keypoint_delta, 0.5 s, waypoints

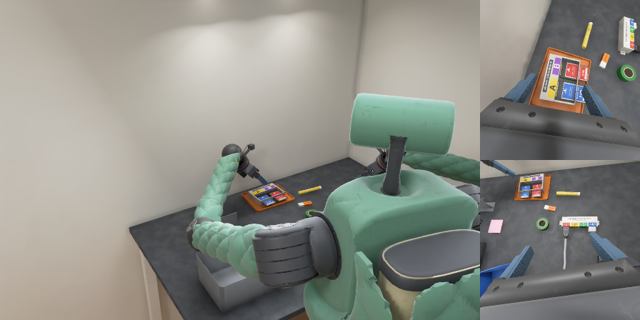R 478 923 1596, -45 77 46, 72 0 70, 110. L 64 1030 1795, 54 76 36, 54 1 -84, 90. Base. Camera 1150, -1 46 89, 100 2 0

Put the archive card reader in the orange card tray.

R499499501499502497507502501 L486468480499500503504501496 B500500500
